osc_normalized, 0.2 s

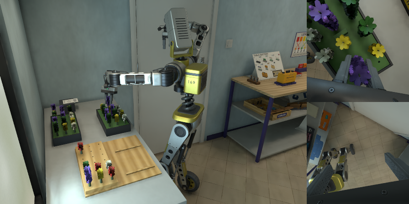R 297 -358 475, 0 0 -100, 0 -100 0, 110. L 524 180 133, -3 26 -97, 100 10 0, 28. Base. Camera -467 1410 839, 41 -81 -41, -89 -45 0

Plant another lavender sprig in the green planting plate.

[0.000, 0.000, 0.000, 0.000, 0.000, 0.000, -1.00, 0.001, 0.001, -0.031, 0.000, 0.000, 0.000, 1.00, 0.000, 0.000, 0.000]
